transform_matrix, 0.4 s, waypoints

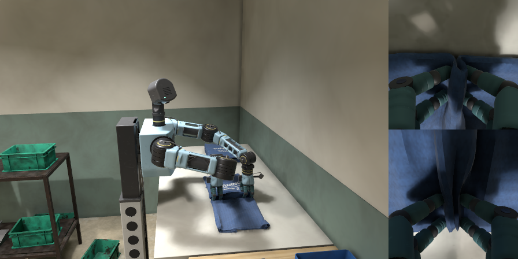R 347 -10 17, 0 0 -100, 1 -100 0, 17, tips 19 -18 130, 19 15 130, -19 16 130, -19 -17 130. L 518 -11 16, 0 0 -100, 1 -100 0, 6, tips 19 15 126, 19 -7 124, -19 -11 126, -19 12 126. Base. Camera 112 -1409 801, 8 96 -27, 100 -9 -2
right matrix: 1.000 0.005 0.003 0.347 0.005 -1.000 0.004 -0.010 0.003 -0.004 -1.000 0.017; gripper: 0.017; thumb: 0.019 -0.018 0.130; index: 0.019 0.015 0.130; middle: -0.019 0.016 0.130; ring: -0.019 -0.017 0.130
left matrix: 1.000 0.005 -0.001 0.518 0.005 -1.000 -0.003 -0.011 -0.001 0.003 -1.000 0.016; gripper: 0.006; thumb: 0.019 0.015 0.126; index: 0.019 -0.007 0.124; middle: -0.019 -0.011 0.126; ring: -0.019 0.012 0.126
base: 0.000 0.000 0.000

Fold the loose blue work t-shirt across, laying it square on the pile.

right matrix: 1.000 0.005 0.001 0.348 0.005 -1.000 0.003 -0.010 0.001 -0.003 -1.000 0.015; gripper: 0.058; thumb: 0.019 -0.037 0.131; index: 0.019 0.038 0.131; middle: -0.019 0.038 0.131; ring: -0.019 -0.038 0.130
left matrix: 1.000 0.006 -0.001 0.518 0.006 -1.000 -0.003 -0.011 -0.001 0.002 -1.000 0.014; gripper: 0.012; thumb: 0.019 0.016 0.130; index: 0.019 -0.013 0.130; middle: -0.019 -0.012 0.130; ring: -0.019 0.012 0.129
